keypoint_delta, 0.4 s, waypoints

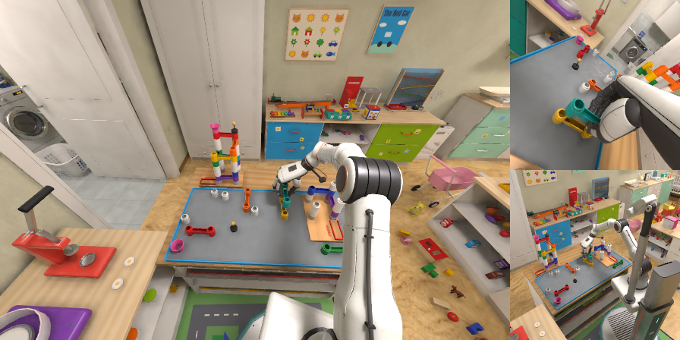R 162 721 602, -1 100 1, -100 -1 3, 17, tips 22 47 176, 33 85 178, 9 85 178, -14 60 80, -31 59 72. Base. Camera 1633, 0 68 74, 100 0 0

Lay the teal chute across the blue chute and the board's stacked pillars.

R584459489488500498517501496t501512497i499495498m500495498r500502499l501500500 B500500500
